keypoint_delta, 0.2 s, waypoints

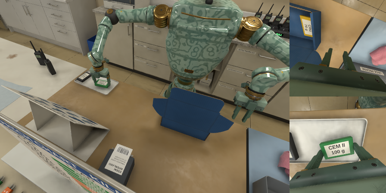R -269 685 785, 1 100 2, 97 -1 -25, 94. L 470 559 419, -10 97 -24, 93 1 -37, 35. Base. Camera 717, 3 72 70, 100 -4 0

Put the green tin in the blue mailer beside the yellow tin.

R520426487508499498490500502 L500500500505499499497499502 B500500500
